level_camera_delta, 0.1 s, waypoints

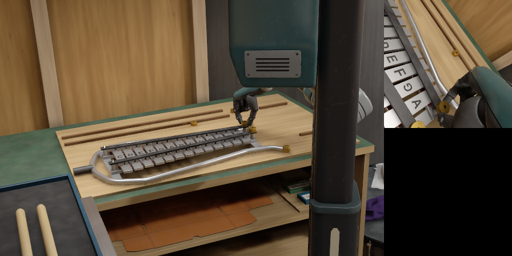R 134 625 1631, -2 100 1, -76 -2 65, 6, tips 14 33 124, 16 62 125, 7 45 62, -10 43 56, -22 42 51. Base. Camera 692, -2 37 93, 100 5 0

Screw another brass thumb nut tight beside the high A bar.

R499499499500553500494t506524490i505475490r500499500l501499500 B500500500
